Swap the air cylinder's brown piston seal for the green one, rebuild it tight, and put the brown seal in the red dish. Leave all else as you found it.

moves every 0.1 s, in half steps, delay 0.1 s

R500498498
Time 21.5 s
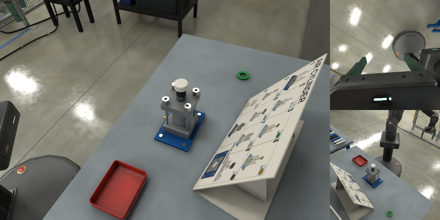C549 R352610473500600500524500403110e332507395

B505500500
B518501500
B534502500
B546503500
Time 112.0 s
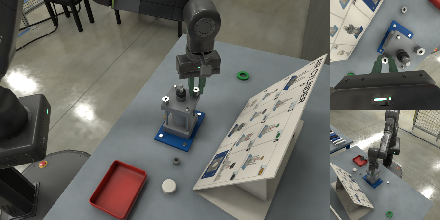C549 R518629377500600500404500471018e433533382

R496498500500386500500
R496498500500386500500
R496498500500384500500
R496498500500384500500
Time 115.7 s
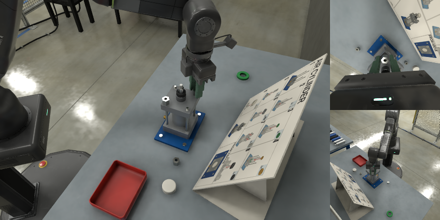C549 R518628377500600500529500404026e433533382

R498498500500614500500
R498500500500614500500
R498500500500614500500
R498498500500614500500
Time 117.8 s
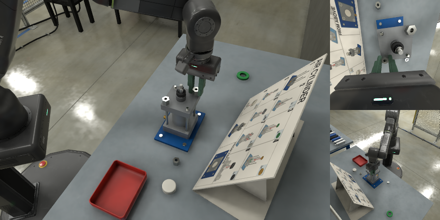C549 R518629377500600500406500535018e433533382

R496498500500386500500
R496498500500386500500
R496498500500386500500
R496498500500386500500
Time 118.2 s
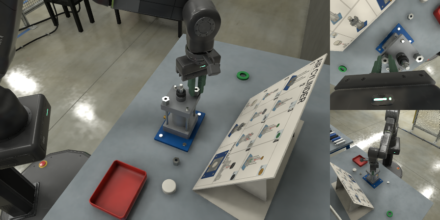C549 R518628377500600500413500451018e433533382

R496498500500386500500
R496498500500386500500
R496498500500386500500
R496498500500386500500
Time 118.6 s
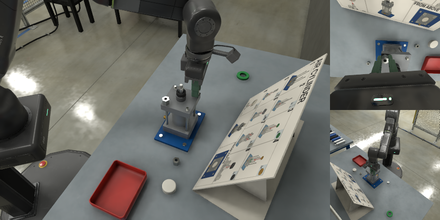C549 R518628377500600500482500402018e433533382

R496498500500386500500
R496498500500386500500
R496498500500386500500
R496498500500386500500
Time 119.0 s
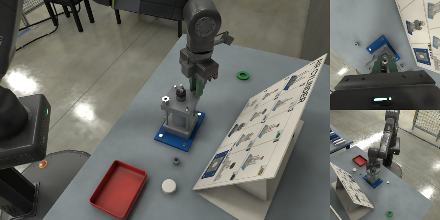C549 R518628377500600500564500423018e433533382

R496498500500386500500
R496498500500386500500
R496498500500386500500
R496498498500386498500
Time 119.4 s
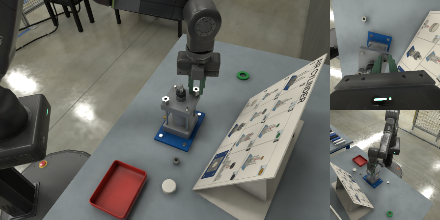C549 R518628377500600500600500499018e433533382

R496498498500386498500
R498498500500386500500
R498498500500386500500
R498498500500394500514
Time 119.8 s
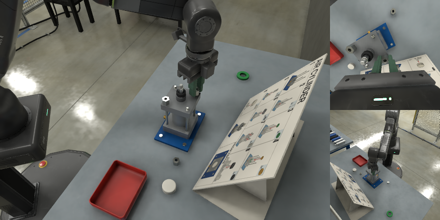C549 R518628377500600500565500576018e433533382

R498498500500434500508
hold
hold
hold
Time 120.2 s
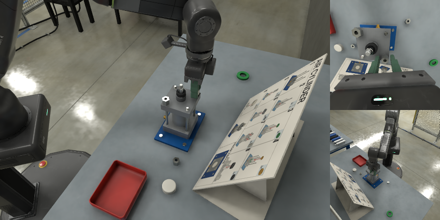C549 R518628377500600500530500595029e433533382

hold
R498498500500508500500
R498498500500548500500
R498498500500592500500
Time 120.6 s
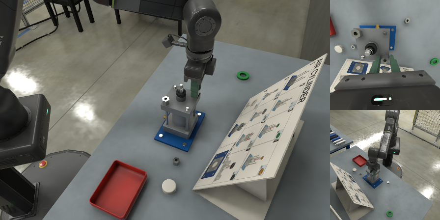C549 R518628377500600500537500593026e433533382

R498500500500610500500
R498500500500614500500
R498498500500614500500
R498498500500614500500
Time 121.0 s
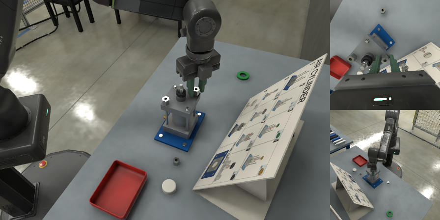C549 R518628377500600500594500535026e433533382

R496498500500614500500
R498498500500614500500
R498498500500614500500
R498498500500614500500
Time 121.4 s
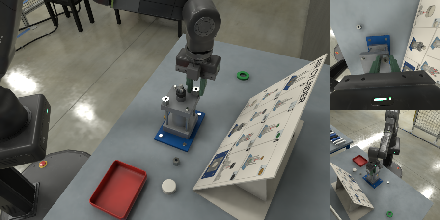C549 R518628377500600500587500451026e433533382

R498498500500614500500
R498498500500614500500
R498498500500614500500
R498498500500614500500
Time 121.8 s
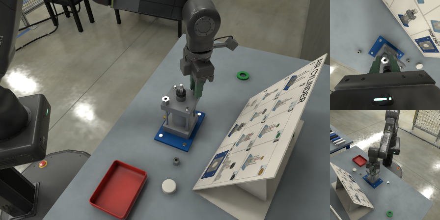C549 R518628377500600500518500402026e432533382

R498498500500614500500
R498498500500614500500
R498498500500614500500
R498500500500612500500
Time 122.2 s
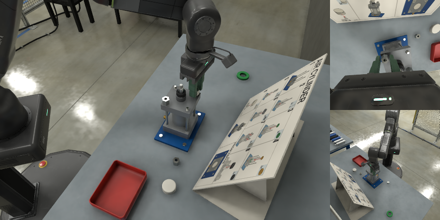C549 R518628377500600500436500423026e433533382

R498500500502612500500
R498498500502614500500
R498498500500614500500
R498498500498614500500
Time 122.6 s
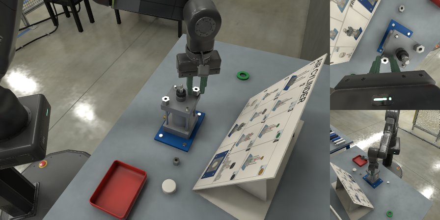C549 R518628377500600500400500499026e433533382

R498498500500614500500
R498498500500606498474
R498498500500566498500
R496498500500522500500
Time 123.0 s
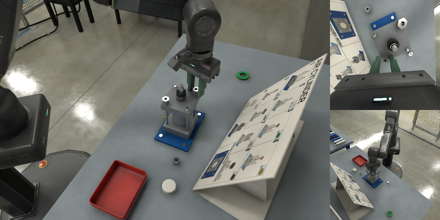C549 R518628377500600500430500571026e433533382

hold
R498498500500500500500
hold
R498498500500492500500
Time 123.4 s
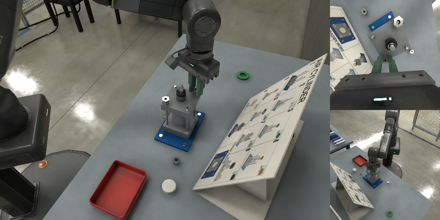C549 R518628377500600500433500574018e433533382

R498498500500454500500
R498498500500412500500
R498498500500394500500
R498498502500392500500
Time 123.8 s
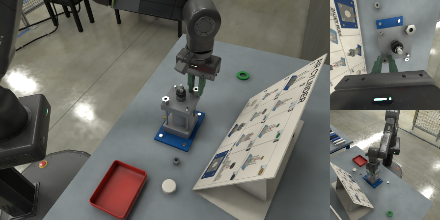C549 R518628377500600500407500537018e433533382

R498498502500392500500
R496498502500392500500
R496498500500390500500
R496498500500390500500
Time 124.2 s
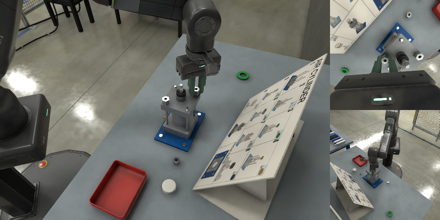C549 R518628377500600500410500456018e433533382

R496498500500392500500
R496498500500392500500
R496498500500390500500
R496498500500390500500
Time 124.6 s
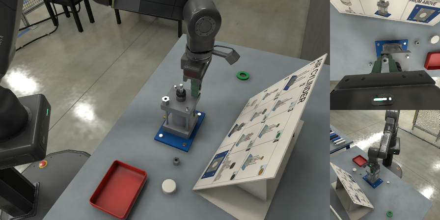C549 R518628377500600500472500404018e433533382

R496498500500392500500
R496498500500392500500
R496498500500390500500
R496498500500390500500
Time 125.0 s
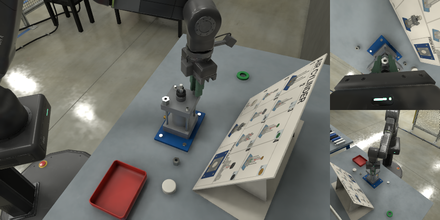C549 R518628377500600500552500415018e433533382

R496498500500392500500
R496498500500392500500
R496498498500392500500
R496498498500390500500
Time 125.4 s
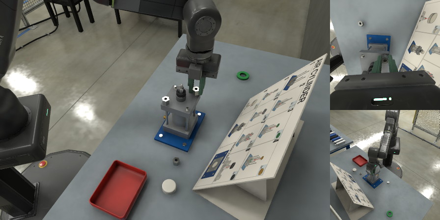C549 R518628377500600500598500482018e433533382

R496498498500390500500
R498498498500400500500
R498496500500438500500
R498494500
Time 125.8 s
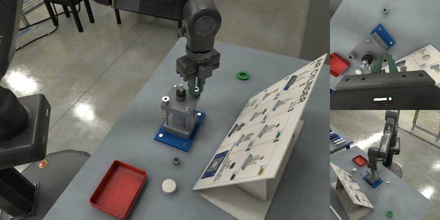C549 R518628377500600500584500555018e433533382

R498494500500496498500
hold
hold
hold
R498480502500502500500
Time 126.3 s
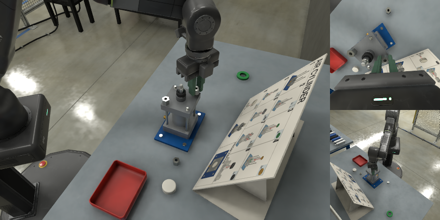C549 R518627377500600500581500558018e432532382

R496466506500506500500
R493478517500518500500
R490502531500534500500
R485524551500552500500
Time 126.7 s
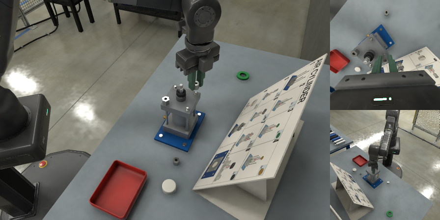C549 R517623378500600500585500553018e431531382

R483538567500568500500
R479548578500582500500
R477554582500590500500
R478558584500592500500
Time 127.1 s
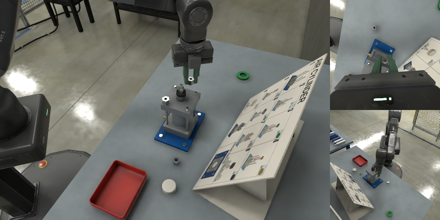C549 R514631392500600500600500505018e431532389

R477562582502592500500
R477564580502594500500
R479562576500592500500
R481558567500582500500
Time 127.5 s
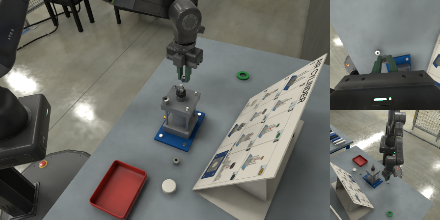C549 R510645410500600500579500439018e432537399

R484552557502568500500
R488544537502548500500
R493542520500528500500
R497538508500512498500
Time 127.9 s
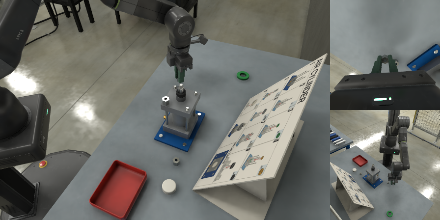C549 R507657423500600500539500408018e434543407

R498534502500504498518
R498518498
hold
R500498498
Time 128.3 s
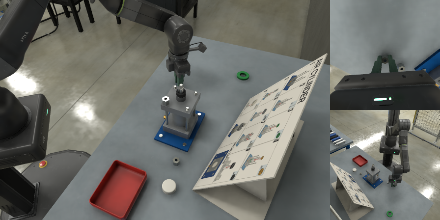C549 R506665424500600500533499406018e437546409

hold
hold
hold
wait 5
R498476498
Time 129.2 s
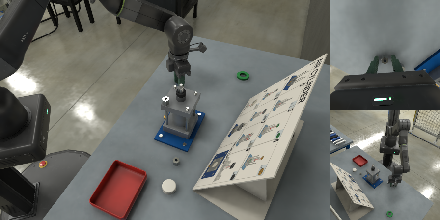C549 R507665424500600500533500406036e437546409

R498452496500504500500
R491444485502520500500
R484446473502538500495
R473448456500564500500
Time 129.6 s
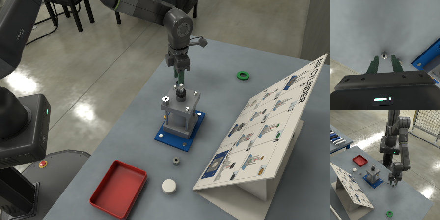C549 R506657423500600500527500404036e433542407

R464450444500586500500
R458448435500600500500
R455446431500606502500
R455446429500608502500
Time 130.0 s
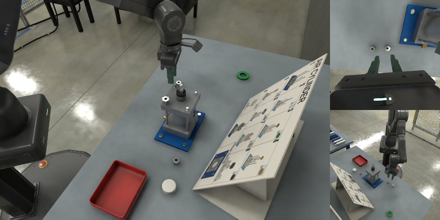C549 R499645411501600500467500406031e425530399

R457446429500608502500
R461446428500608500500
R467448430500608500500
R483452427500608502500
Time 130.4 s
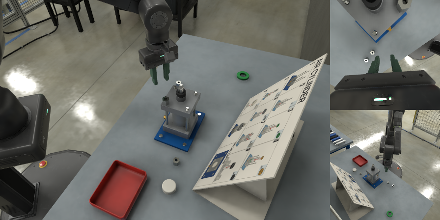C549 R489634396500600501408501461031e415520390

R501458426500606502500
R519464425498604500500
R529468428498598500500
R530476440500582500500
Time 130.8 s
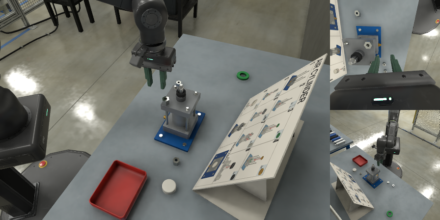C549 R489624380500600500409500540031e411516382

R525488452500564500500
R516510471498540500500
R507528485498520500500
R502536494500510500500
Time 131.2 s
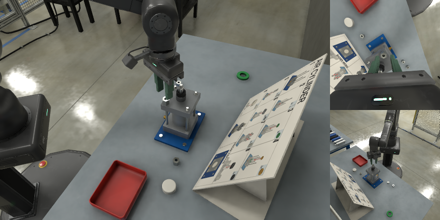C549 R495622369500600500439500579031e415518377

R498534498500502500469
R496520500
hold
R498498502500500498500
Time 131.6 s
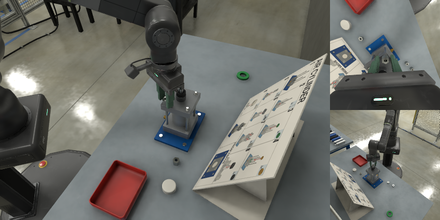C549 R495629368499600500442500581031e418521377

hold
hold
hold
hold
R500498500500450500500
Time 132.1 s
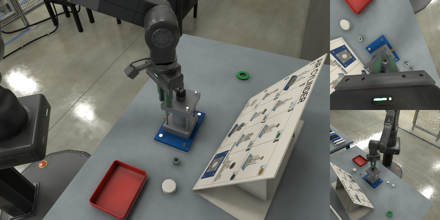C549 R495629368500600500442500581018e418520377

R500498500500402500500
R500498500500384500500
R500498500500382500500
R500498500500382500500
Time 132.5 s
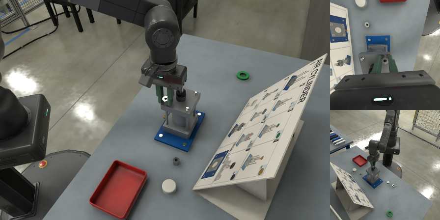C549 R495629368500600500403500525018e418521377

R498498500500382500500
R498498500500382500500
R498498500500382500500
R498498500500384500500
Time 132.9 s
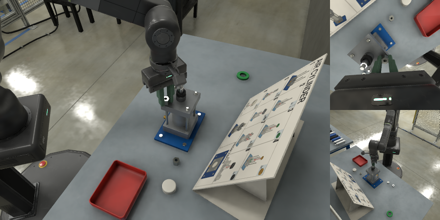C549 R496629368500600500420500440018e418521377

R498498500500384500500
R496498500500384500500
R496498498500384500500
R496498498500384500500
